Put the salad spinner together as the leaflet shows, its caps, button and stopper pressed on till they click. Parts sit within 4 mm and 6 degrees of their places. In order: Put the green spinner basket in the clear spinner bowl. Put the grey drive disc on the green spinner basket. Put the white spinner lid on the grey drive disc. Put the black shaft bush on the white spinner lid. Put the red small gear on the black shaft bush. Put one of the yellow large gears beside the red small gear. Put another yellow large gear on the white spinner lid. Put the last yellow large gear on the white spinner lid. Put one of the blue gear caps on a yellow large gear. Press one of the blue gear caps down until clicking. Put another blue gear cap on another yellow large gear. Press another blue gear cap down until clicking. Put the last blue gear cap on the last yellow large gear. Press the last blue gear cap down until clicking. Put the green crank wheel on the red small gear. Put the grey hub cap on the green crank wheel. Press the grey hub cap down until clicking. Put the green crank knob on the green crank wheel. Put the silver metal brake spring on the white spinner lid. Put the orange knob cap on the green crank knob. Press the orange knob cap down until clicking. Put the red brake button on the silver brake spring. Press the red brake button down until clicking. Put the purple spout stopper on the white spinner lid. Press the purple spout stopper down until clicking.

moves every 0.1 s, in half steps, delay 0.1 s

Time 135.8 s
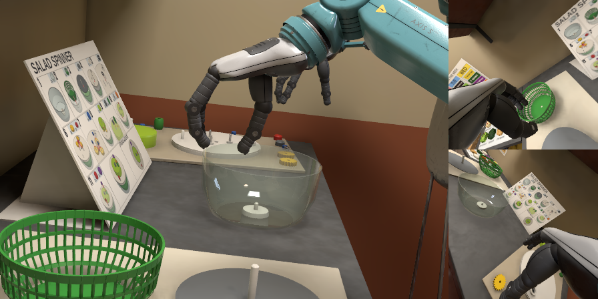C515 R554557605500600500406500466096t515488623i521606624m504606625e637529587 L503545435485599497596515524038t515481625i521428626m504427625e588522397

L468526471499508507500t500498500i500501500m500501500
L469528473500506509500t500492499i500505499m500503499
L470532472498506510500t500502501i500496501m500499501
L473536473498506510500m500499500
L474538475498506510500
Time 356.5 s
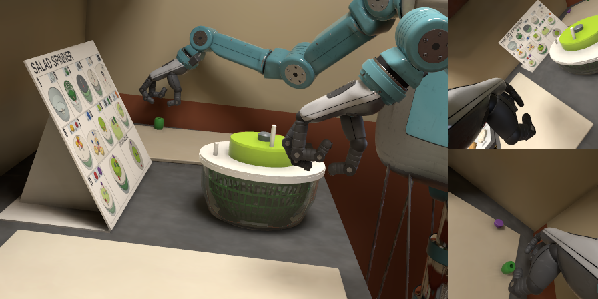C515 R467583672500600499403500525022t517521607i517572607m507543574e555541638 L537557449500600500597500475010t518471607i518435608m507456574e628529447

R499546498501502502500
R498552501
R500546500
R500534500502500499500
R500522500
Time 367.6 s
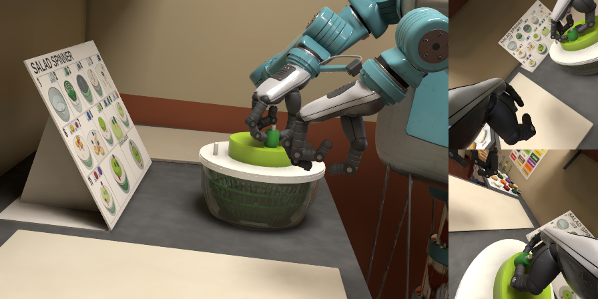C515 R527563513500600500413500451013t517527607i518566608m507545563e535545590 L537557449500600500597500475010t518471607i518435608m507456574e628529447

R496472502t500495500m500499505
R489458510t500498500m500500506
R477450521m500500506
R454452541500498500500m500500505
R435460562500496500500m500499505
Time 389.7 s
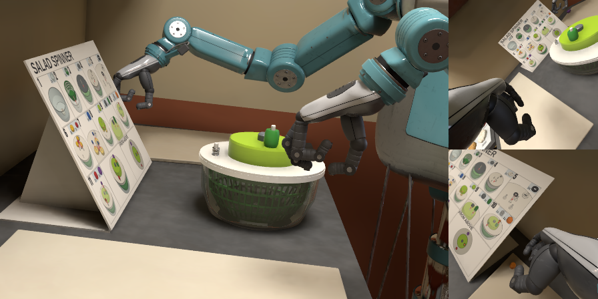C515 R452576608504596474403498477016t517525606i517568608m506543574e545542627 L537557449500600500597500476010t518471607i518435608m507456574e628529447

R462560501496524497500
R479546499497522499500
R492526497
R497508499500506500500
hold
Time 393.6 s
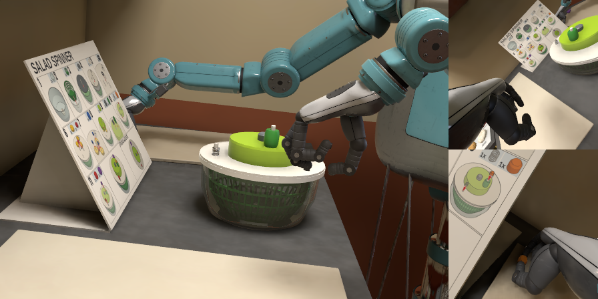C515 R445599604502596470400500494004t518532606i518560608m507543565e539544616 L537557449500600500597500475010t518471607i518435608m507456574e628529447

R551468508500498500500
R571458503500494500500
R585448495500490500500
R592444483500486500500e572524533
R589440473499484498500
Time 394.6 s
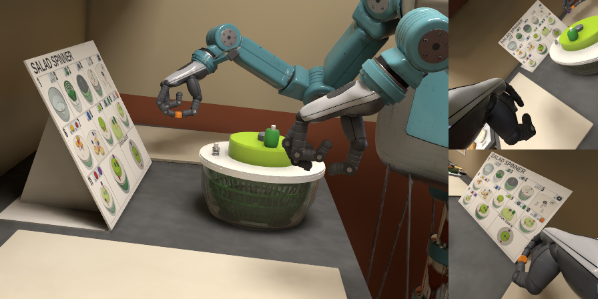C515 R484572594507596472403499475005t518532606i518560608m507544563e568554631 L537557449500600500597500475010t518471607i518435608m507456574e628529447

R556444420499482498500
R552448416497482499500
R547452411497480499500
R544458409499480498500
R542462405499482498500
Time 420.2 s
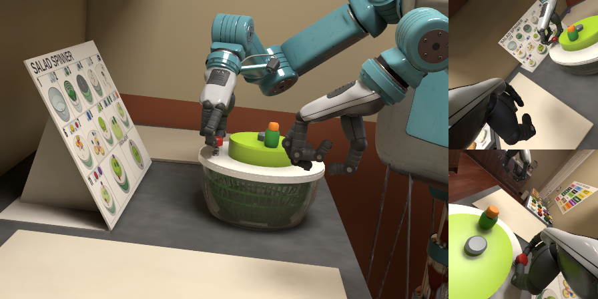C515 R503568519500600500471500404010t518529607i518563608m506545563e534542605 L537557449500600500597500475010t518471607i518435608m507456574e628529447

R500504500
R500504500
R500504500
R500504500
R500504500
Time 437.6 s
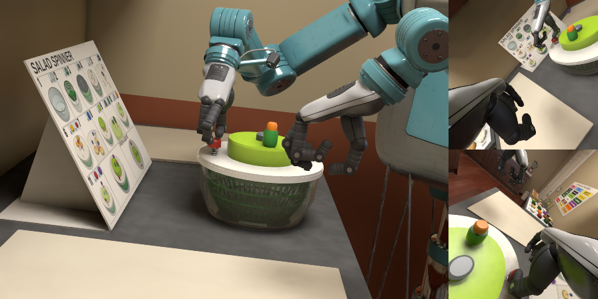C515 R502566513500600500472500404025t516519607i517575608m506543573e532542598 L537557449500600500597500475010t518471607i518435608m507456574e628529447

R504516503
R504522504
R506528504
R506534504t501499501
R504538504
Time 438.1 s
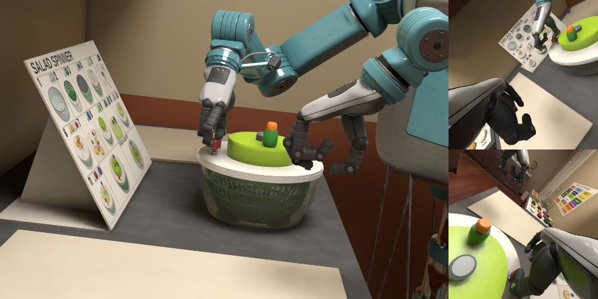C515 R502567513500600500472500404024t515520605i517575608m506544574e532542599 L537557449500600500597500475010t518471607i518435608m507456574e628529447

Rt502498502
Rt503497502
R501536502t504496503
hold
Rt504495503
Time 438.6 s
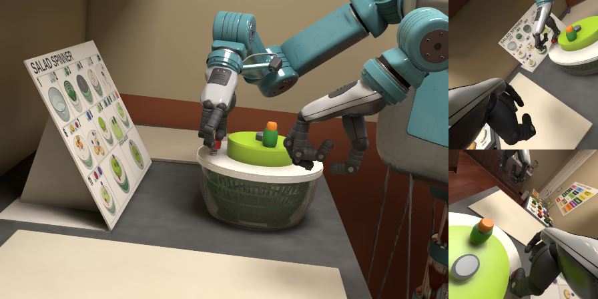C515 R503567513499600501472500404023t515522605i517575608m506544574e533542599 L537557449500600500597500475010t518471607i518435608m507456574e628529447

R501518502t504495503
R497488499t504494503
R495466498
R497456499t501497502
R498462510t499502499
R491472527t498503499
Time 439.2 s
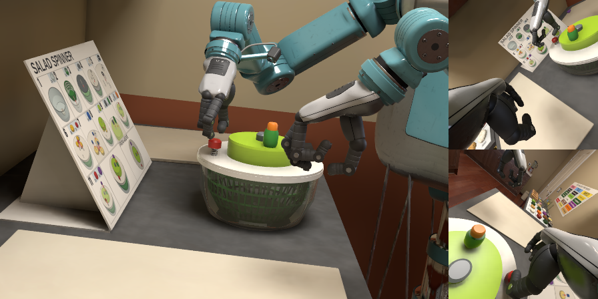C515 R502562513500600501472501404028t519516608i517575608m506544574e531540598 L537557449500600500597500475010t518471607i518435608m507456574e628529447

R482474549t498503498
R478474572
R476472586
R475474593
R475480593
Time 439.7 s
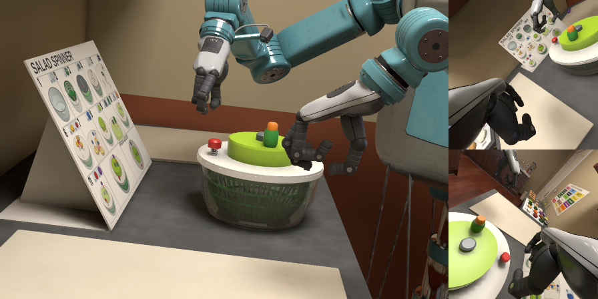C515 R498555524500600500472500404025t517519606i517575608m506544574e530535609 L537557449500600500597500475010t518471607i518435608m507456574e628529447

R473486594
R474500591e525480568
R476522586
R482540567
R488548539
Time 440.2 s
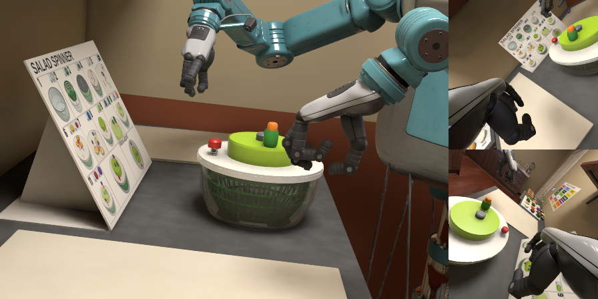C515 R491553550500600500472500404025t517519606i517575608m506544574e535529628 L537557449500600500597500475010t518471607i518435608m507456574e628529447

R494540514
hold
R500506500
hold
hold
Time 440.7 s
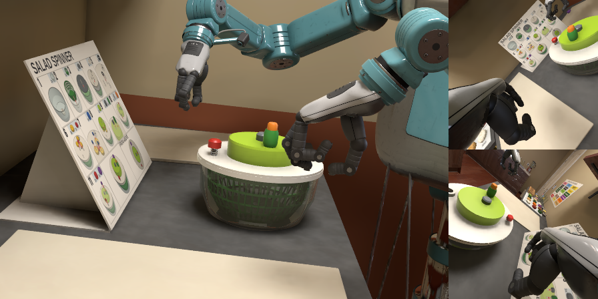C515 R490560556500600500472500404025t517519606i517575608m506544574e539531632 L537557448500600500597500475010t518471607i518435608m507456574e628529447

hold
R499508498e497504504 L500510500e498514501
R499524498e496514506 L500526500e496532502
R500542500e497526508 L500544500e496550502
R500554500e499534507 L497554499e496556502
R500556500e499536507 L500556500e496558502
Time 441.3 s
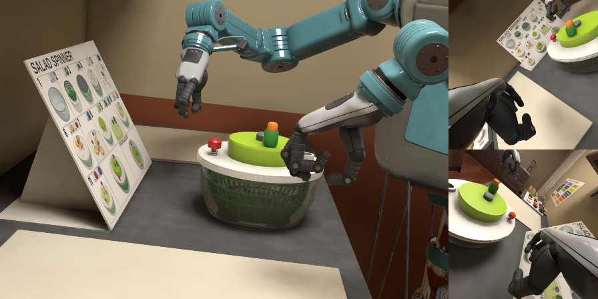C515 R490564556500600500472500404025t517519606i517575608m506544574e538534633 L537561449500600500597500475010t518471607i518435608m507456574e627535447

R500546500e498534505 L500546500e497552499
R500540500e496532504 L500540500e496548497
R500538500e496532504 L500538500e496548496
R500540500e496534504 L500540500e497550495
R500536500e496532506 L500536500e496548493
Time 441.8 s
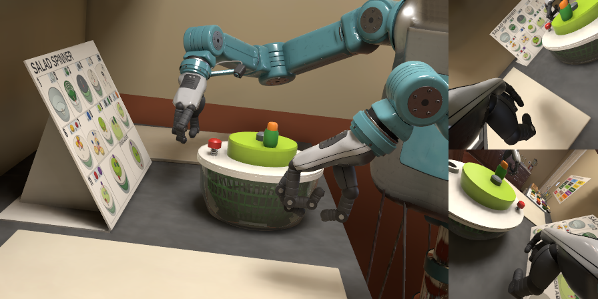C515 R490578556500600500472500404025t517519606i517575608m506544574e538543634 L537575449500600500597500475010t518471607i518435608m507456574e627549447

R500524500e495524507 L500524500e495542494
Re496508504 L500508500
L501498502
hold
hold
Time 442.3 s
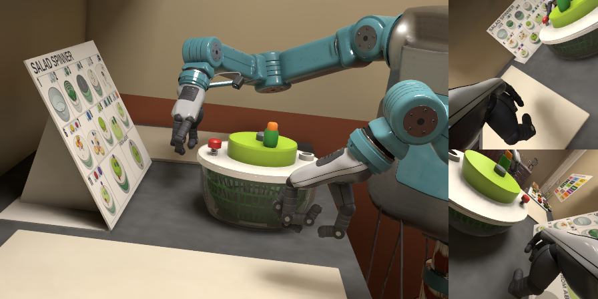C515 R489583555500600500472500404025t517519606i517575608m506544574e536547635 L537579448499600500597500475010t518471607i518435608m507456574e626557446

R500502500
L499502498
R501498515500508500500
R501496533500520500500
R498494559500530500500
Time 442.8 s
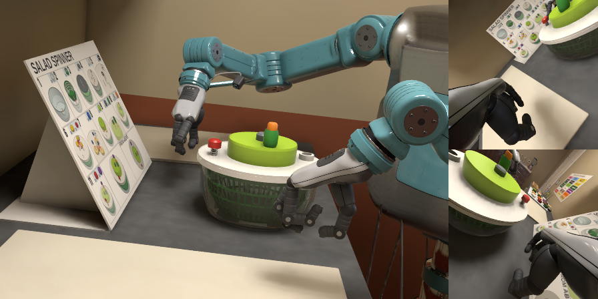C515 R490583557500600500470500405025t517519606i517575608m506544574e537547636 L537580448500600500597500475010t518471607i518435608m507456574e626557446

R496492582500534500500
R489490599500534500500
R483488605500536500500
R479488605502536499500
R474488605502538499500
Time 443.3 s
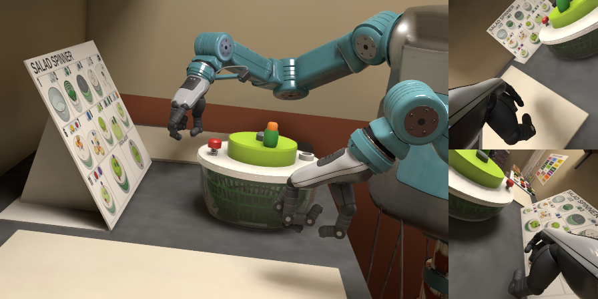C515 R488580578500600499444499417025t517519606i517575608m506544574e551552644 L537580449500600500597500475010t518471607i518435608m507456574e626557446

R469490603502538499500
R464490603502538499500
R459490601503540501500
R454490597501540502500
R451494594500540500500
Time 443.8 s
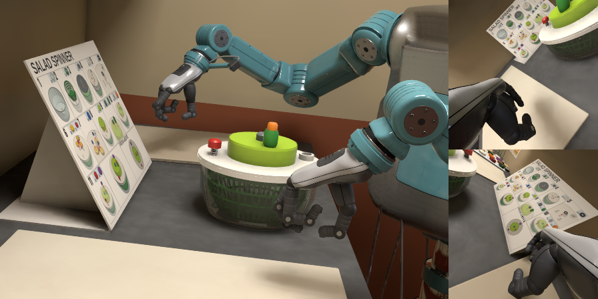C515 R479577604500600500419500441025t517519606i517575608m506544574e559555646 L537580449500600500597500475010t518471607i518435608m507456574e626557446

R448494593502540499500
R443494591503540501500
R437494588501538502500
R432500583501538502500
R429502581503538501500
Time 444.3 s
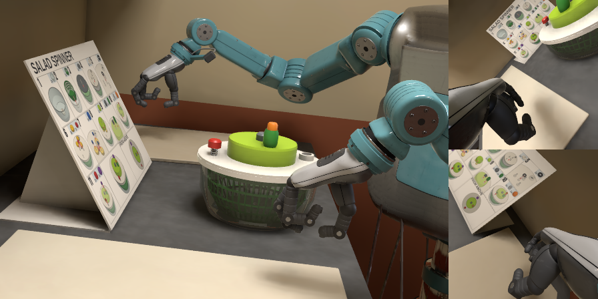C515 R465575629500600499404500473025t517519606i517575608m506544574e555551646 L537580448500600500597500475010t518471607i518435608m507456574e626557446

R424508576503538501500
R421512571501536502500
R427520559501534502500e445444485
R437526545503530501500e447448479
R449530537503528501500e453468470
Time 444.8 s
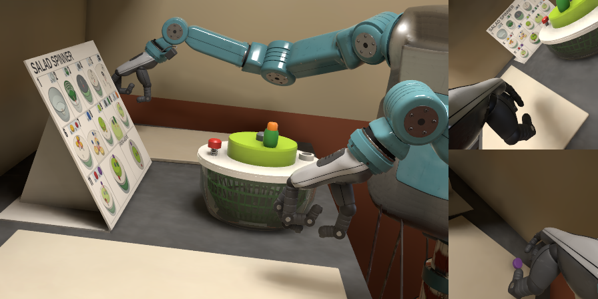C515 R446578647500600499400501506025t517519606i517575608m506544574e541540643 L537580449500600500597500475010t518471607i518435608m507456574e626557446

R465530524501530502500e465492471
R479530513501526502500
R490518503501516502500
R496506502
hold
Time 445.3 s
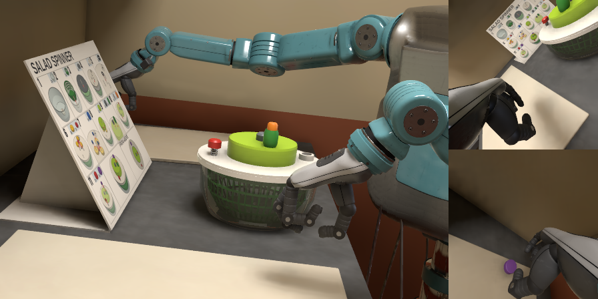C515 R439585653500600500404500528025t517519606i517575608m506544574e534537637 L537580448500600500597500475010t518471607i518435608m507456574e626557446

hold
hold
R501522497
R501544497
R499552498
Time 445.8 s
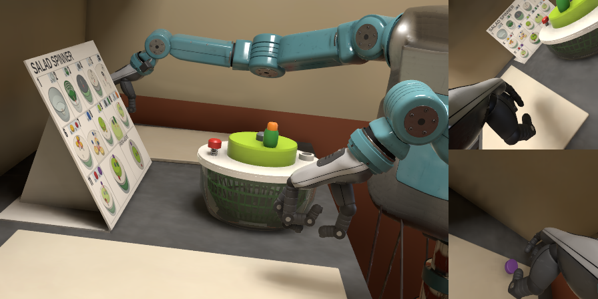C515 R439588653500600500404500528025t517519606i517575608m506544574e534537637 L537580448500600500597500475010t518471607i518435608m507456574e626557446

R499544498
R500534500
R500524500
R500512500
hold
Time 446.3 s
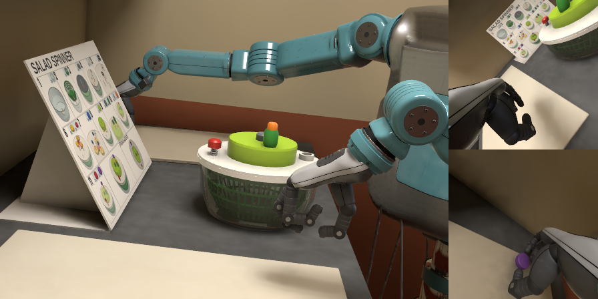C515 R439597653500600500404500528025t517519606i517575608m506544574e533542634 L537580449500600500597500475010t518471607i518435608m507456574e626557446

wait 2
Rt500504500i500495500
hold
Ri500495500
Ri501495500
Ri501495500
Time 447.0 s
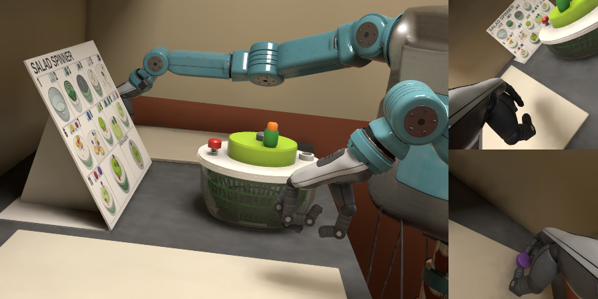C515 R439598653500600500404500528019t516523606i517570608m506544574e533542634 L537580448500600500597500475010t518471607i518435608m507456574e626557446

Rt501503500i501495500
Rt501504500i501495500
Rt500499500i500499500
Rt500501499i500498498m500500499
Rt500504498i500496497m500500497
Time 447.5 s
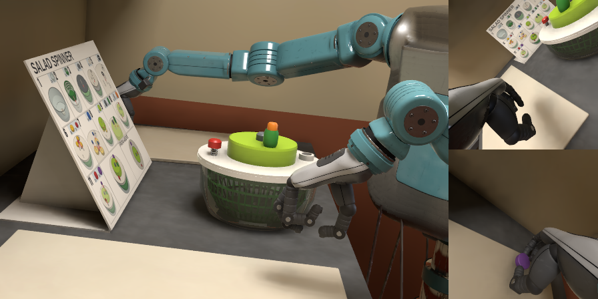C515 R439598653500600500404500528015t517525607i518565608m506544574e533542634 L537580448500600500597500475010t518471607i518435608m507456574e626557446

Rt500506498i500495497
Ri501495498m500500497
Rt500503499m500500497
Rt500501499i501496499m500500497
Rm500500497
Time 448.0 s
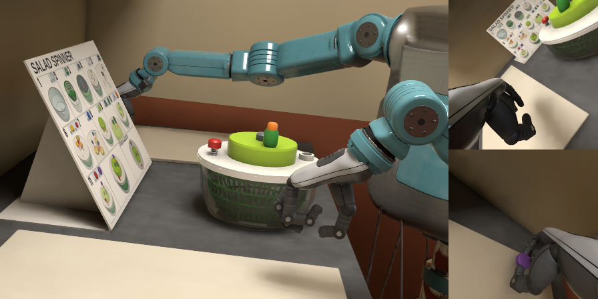C515 R439598653500600500404500528014t517526606i517566608m506544570e533542634 L537580448500600500597500475010t518471607i518435608m507456574e626557446

Rm500500497
Rt499501499
hold
hold
hold
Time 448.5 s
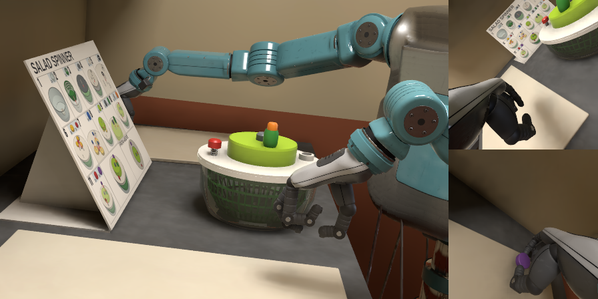C515 R439598653500600500404500528014t517526606i518566608m506544566e533542634 L537580448500600500597500475010t518471607i518435608m507456574e626557446

Re498516487
Re496528479
R500502500e495528476
Re494524474
Ri500495498m500500501e491522473
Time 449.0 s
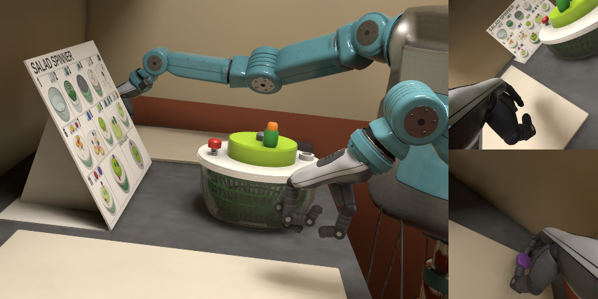C515 R439598653500600500404500528014t517526606i518566608m506544566e532546631 L537580448500600500597500475010t518471607i518435608m507456574e626557446

Ri500496499e491520473
R500500500502500499500
hold
hold
R500488500
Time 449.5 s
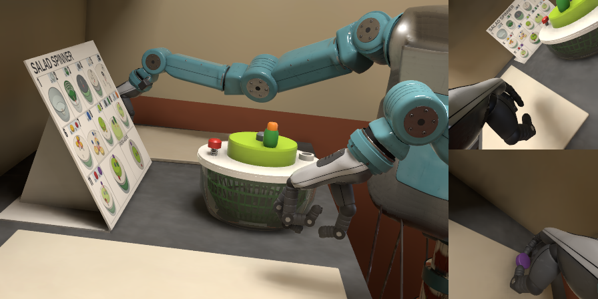C515 R439598653500600500404500528014t517526606i517566608m506544567e531550626 L537580448500600500597500475010t518471607i518435608m507456574e626557446

R500472500
R501454497
R504440494500498500500
R508422480500488500500
R513408464500476500500
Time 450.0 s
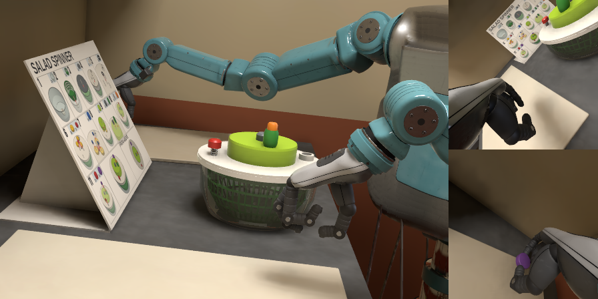C515 R439589652500600501404500528014t517526606i517566608m506544567e531549628 L537580449500600500597500475010t518471607i518435608m507456574e626557446

R521410447500470500500
R527416433499468498500t500502499i501495498m500500499
R533426423499466498500i501494497m500501498
R538434420497464499500t499503499
R542442419497464499500t499504498i501493497m500501498
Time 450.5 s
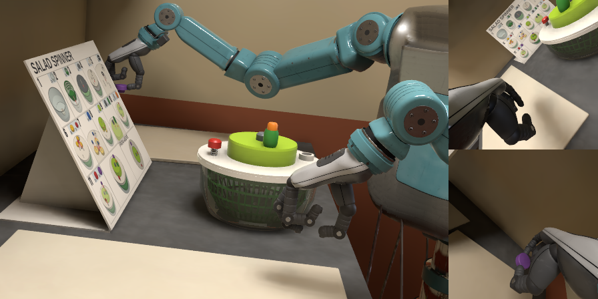C515 R444567638500600501400500503014t517526607i517566608m506544566e533548631 L537580448500600500597500475010t518471607i518435608m507456574e626557446

R545444415499464498500m500500498
R547448411499462498500t500504498m500500498
R550452412497462499500
R553454413497462499500
R554456412499462498500e496492500
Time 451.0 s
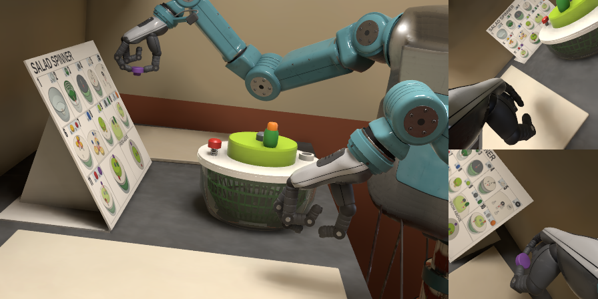C515 R456553616499600501404500471015t517526607i517566608m506545563e534550630 L537580448500600500597500475010t518471607i518435608m507456574e626557446

R557458413499460498500e499476516
R558462415499460498500e508462534
R562464413497460499500e506462530
R564466414497460499500e496468513
R564468414496458497500
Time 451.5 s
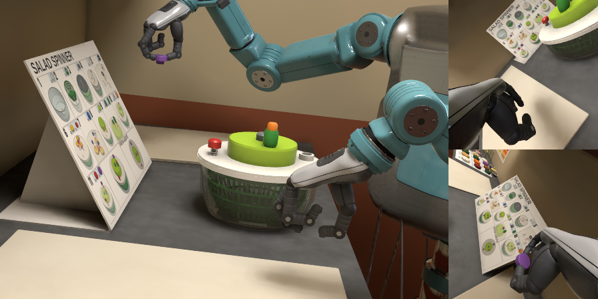C515 R470543597499600502418500443015t517526607i517566608m506545563e534543635 L537580449500600500597500475010t518471607i518435608m507456574e626557446

R567468415496458497500
R570470416497458499500
R571474418497460499500
R573476419497460499500
R574478420497458499500
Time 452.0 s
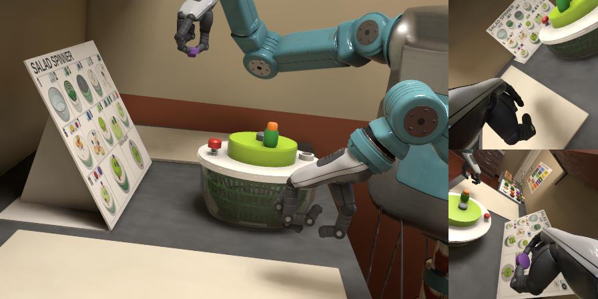C515 R487535575499600501444500417015t517526607i517566608m506545563e531536635 L537580449500600500597500475010t518471607i518435608m507456574e626557446

R575484422499460498500e490448503
R575488427499462498500e485454492
R578492427496462497500e475480472
R580498427496462497500e462516447
R581504426496462497500e458530429
